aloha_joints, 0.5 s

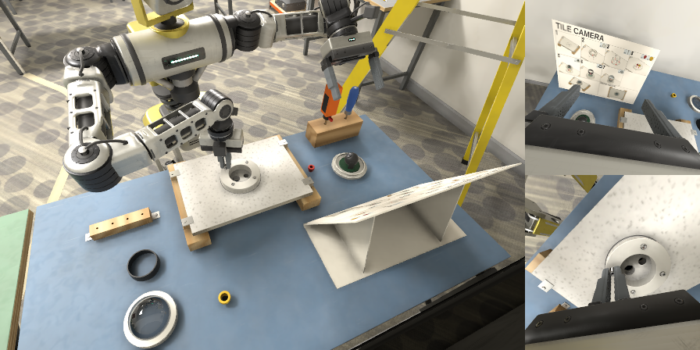R joints 82 16 -90 118 -98 92 -41, 297 1 99, 0 0 -100, 59 80 0, 8. L joints 73 78 -41 127 76 -77 -143, 453 297 338, 76 -13 -64, -17 -99 0, 110. Torso joints 408. Base. Camera 814 -197 705, -54 34 -77, 53 85 1
[1.272, 1.370, -0.719, 2.219, 1.332, -1.352, -2.490, 1.00, 1.426, 0.280, -1.565, 2.067, -1.709, 1.604, -0.721, 0.07, 0.408, 0.000, 0.000, 0.000]

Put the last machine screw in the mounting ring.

[1.271, 1.370, -0.719, 2.219, 1.332, -1.352, -2.490, 1.00, 1.416, 0.281, -1.577, 2.065, -1.725, 1.596, -0.723, 0.00, 0.408, 0.000, 0.000, 0.000]
